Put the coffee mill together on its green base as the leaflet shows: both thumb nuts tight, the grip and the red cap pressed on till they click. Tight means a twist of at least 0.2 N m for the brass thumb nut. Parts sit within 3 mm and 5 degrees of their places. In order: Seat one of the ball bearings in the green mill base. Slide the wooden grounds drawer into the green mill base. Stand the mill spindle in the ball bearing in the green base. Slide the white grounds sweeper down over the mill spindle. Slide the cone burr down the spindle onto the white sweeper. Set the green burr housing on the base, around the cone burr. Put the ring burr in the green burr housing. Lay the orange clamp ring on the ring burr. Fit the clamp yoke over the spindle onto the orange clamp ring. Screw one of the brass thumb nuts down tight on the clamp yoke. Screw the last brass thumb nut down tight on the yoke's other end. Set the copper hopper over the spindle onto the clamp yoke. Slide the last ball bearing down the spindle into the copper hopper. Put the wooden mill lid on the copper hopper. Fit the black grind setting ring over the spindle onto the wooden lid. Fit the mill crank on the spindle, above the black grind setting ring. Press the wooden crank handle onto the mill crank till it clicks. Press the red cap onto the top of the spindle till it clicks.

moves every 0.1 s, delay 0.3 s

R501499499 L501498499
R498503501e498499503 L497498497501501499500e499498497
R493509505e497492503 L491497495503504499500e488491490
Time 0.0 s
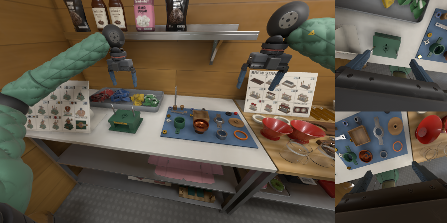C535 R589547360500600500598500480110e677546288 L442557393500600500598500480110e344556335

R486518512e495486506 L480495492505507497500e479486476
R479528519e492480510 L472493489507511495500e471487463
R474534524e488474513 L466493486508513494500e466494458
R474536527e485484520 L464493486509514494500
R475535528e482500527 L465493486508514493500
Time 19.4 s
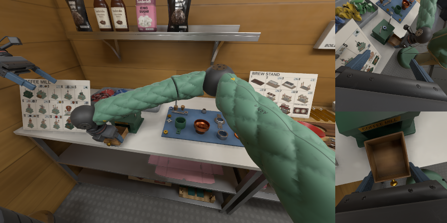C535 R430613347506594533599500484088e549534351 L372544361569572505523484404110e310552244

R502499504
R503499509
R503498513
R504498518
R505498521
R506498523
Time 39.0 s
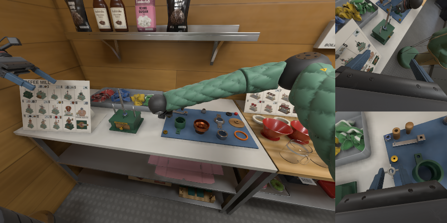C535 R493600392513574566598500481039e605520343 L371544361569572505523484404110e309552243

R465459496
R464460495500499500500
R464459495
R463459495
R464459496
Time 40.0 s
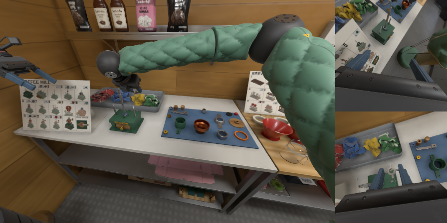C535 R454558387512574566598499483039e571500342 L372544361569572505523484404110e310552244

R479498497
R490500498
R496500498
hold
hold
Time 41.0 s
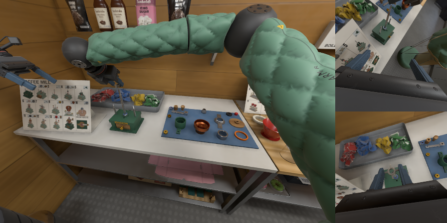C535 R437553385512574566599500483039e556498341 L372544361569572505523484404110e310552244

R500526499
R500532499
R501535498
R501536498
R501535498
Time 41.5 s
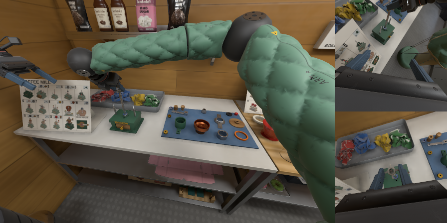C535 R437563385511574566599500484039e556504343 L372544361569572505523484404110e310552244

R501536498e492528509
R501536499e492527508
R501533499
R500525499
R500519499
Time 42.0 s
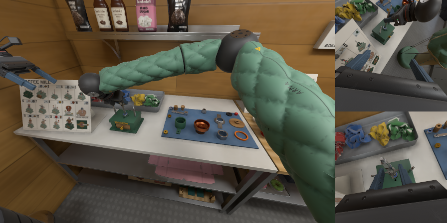C535 R437584385511574566599499484039e554514347 L372544361569572505523484404110e310552244

R501511499
R501506499
hold
R501501498
R501501499499500500500
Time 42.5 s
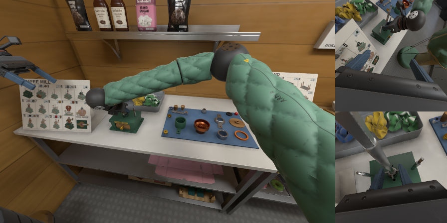C535 R437595385511574566599500484039e552518348 L372544361569572505523484404110e310552244

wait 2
R501499499
R501497499
hold
R501498500
R501499500
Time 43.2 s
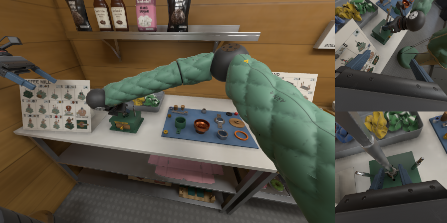C535 R437595385511574566599500484039e553518348 L372544361569572505523484404110e310552244

R501500501500499500500
hold
hold
hold
hold
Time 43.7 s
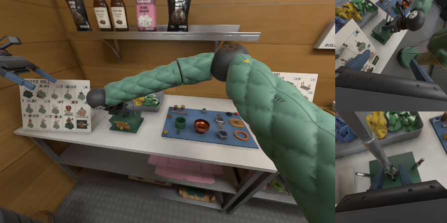C535 R437595386511574566599500485039e553519348 L372544361569572505523484404110e310552244

R501499500500500500515
hold
hold
hold
R501497497
R500494493
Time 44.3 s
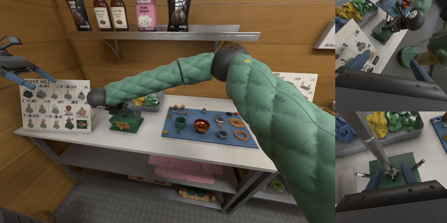C535 R437595386511575566599499485054e553519348 L372544361569572505523484404110e310552244

R499490488
R499485481
R503481475500501500500
R516480474500503500500
R530483479500504500500
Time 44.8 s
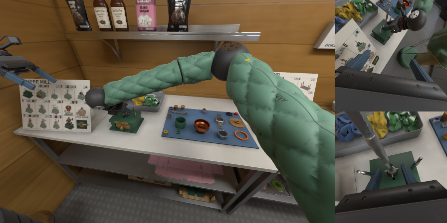C535 R436593383511574566599500485054e553516348 L372544361569572505523484404110e310552244

R544487485500505500500
R551490490500506500500
R554494494500507500500e540500499
R554498498500507500500
R554501503500507500500
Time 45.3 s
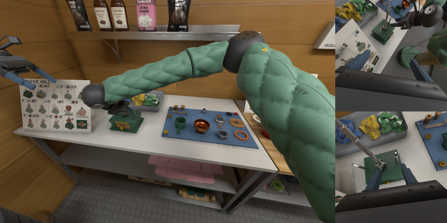C535 R451585373514574565598500479054e567509346 L372544361569572505523484404110e310552244

R556503506500507500500
R555505509500507500500
R553507511500506500496
R552508514500506499500
R552509515499507499500
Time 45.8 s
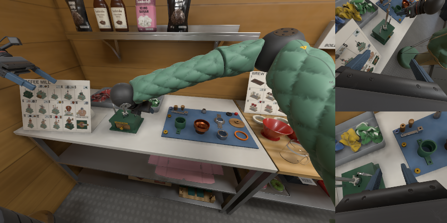C535 R479585374522574563594501467054e591510343 L372544361569572505523484404110e310552244

R550509516500507500500
R549510518500507500500
R549510519500506500500
R549511521500506500500
R548511522500506500500
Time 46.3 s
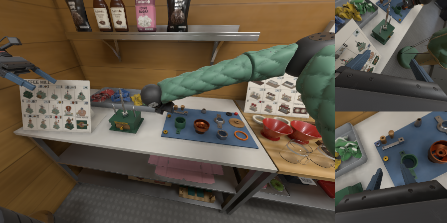C535 R505591383529574560590500456050e612513338 L371544361569572505523484404110e309552244

R547510522500507500500
R547510522500507500500
R547510523500506500500
R547510524501506500500
R546509525501506500500
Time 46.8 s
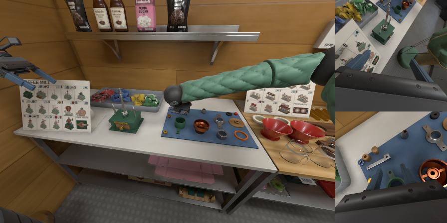C535 R530597396536575556584500446050e628518331 L371544361569572505523484404110e309552244

R545509525500506500500
R543507524500506500500
R533505518500505500500
R520503510
R510501505501501500500
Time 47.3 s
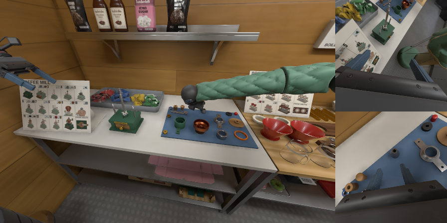C535 R554603410542575551577500437050e640524326 L371544361569572505523484404110e309552243

R506499502
hold
hold
hold
R502502501
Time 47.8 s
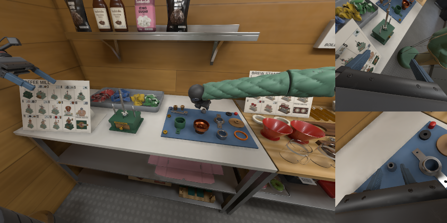C535 R562605415544574550575500434050e642525324 L371544361569572505523484404110e309552243

R504507502e494504505
R506514505
R507518507500500500500
R508519507
R507516505
R504510503
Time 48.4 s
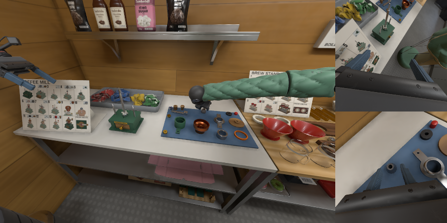C535 R564609417544574550575500434050e641527325 L371544361569572505523484404110e309552244

R502504502
R501500500
hold
R501499499500500500473
hold
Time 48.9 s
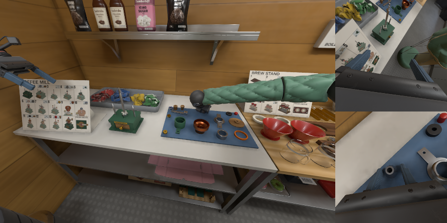C535 R566615419544574550575500434050e641530326 L371544361569572505523484404110e309552243

hold
hold
hold
hold
R499492498
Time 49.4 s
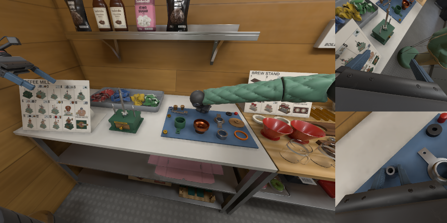C535 R566615419544574550575500434034e641530326 L371544361569572505523484404110e309552243

R496485498
R485477496500498500500
R472472492500496500500
R460472489500495500500
R454474488500495500500
R451474488500494500500
